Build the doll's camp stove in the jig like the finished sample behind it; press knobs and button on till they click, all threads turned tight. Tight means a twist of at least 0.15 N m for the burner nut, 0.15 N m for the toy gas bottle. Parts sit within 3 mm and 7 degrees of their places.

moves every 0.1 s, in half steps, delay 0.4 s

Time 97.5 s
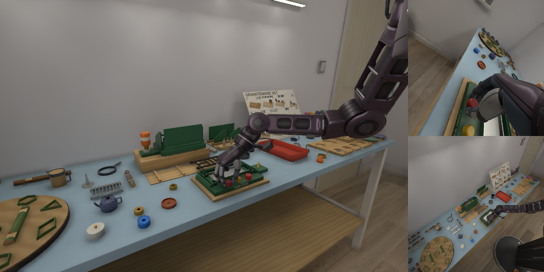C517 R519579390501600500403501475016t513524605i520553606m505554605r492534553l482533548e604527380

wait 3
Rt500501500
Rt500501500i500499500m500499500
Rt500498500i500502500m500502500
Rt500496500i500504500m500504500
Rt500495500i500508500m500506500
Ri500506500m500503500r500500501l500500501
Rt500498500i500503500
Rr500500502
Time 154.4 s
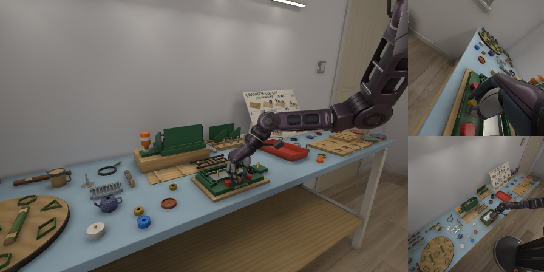C517 R528579395500600501403500475009t512526605i521549606m505548606r492534556l482533550e613523387

R499494498
R499494498
hold
hold
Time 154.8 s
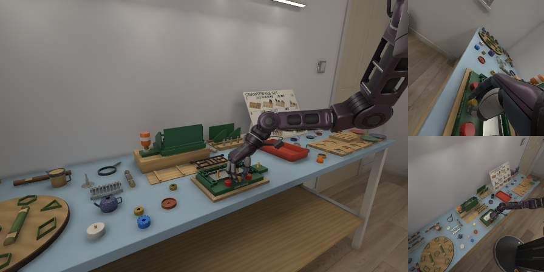C517 R528579395500600501403500475009t512527605i520549606m505549605r492534554l482533549e613523387

hold
hold
hold
hold
hold
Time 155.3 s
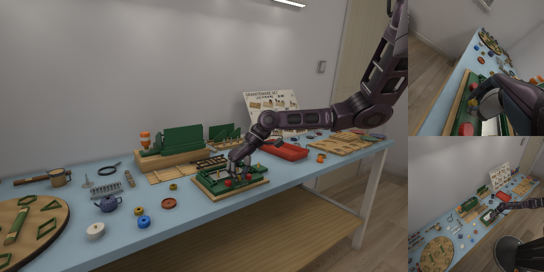C517 R528578395500600501403500475009t512527605i520549606m505549605r492534554l482534549e613523387

Rt501504499m500498499
R500500500
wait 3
R500502500
R500504500
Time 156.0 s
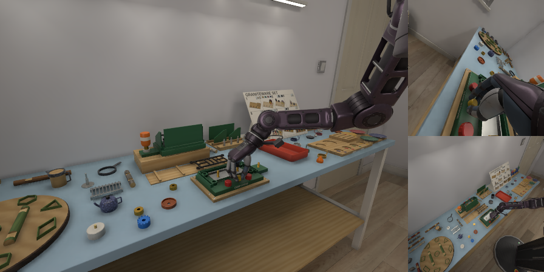C517 R528578395500600501403500475009t513527605i520549606m505549605r492534554l482534549e613523387

R500506500
hold
hold
hold
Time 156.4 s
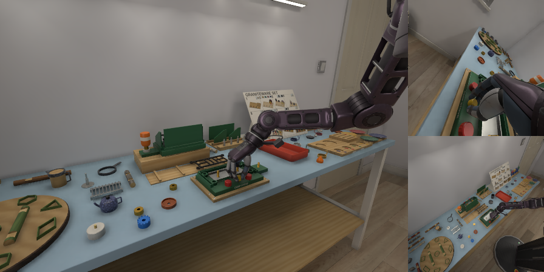C517 R528579396500600501403500475009t513527605i521549606m505549605r492534554l482534549e613523387

Rt500503500i499497500
Rt500501500i500499500m500499500
Rt500499500i500501500m500501500
Rt500497500i500503499m500503500
